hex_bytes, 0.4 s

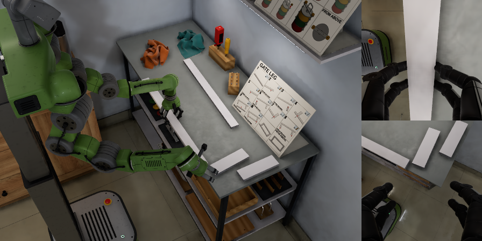R 77 1273 908, 27 87 42, 84 0 -55, 100, tips 18 -58 146, 18 58 147, -18 58 147, -18 -58 147. L -62 1448 1379, 0 100 0, 90 0 44, 38, tips 19 25 145, 18 -28 145, -18 -28 145, -18 26 145. Base. Camera 1463, -1 73 68, 100 1 0

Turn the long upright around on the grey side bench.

8008008008008008003588008008008008008008008008008008008008037FE80D800800800A83803A8196F7F34C6A937FA4C7AA47FAB25A54800800800
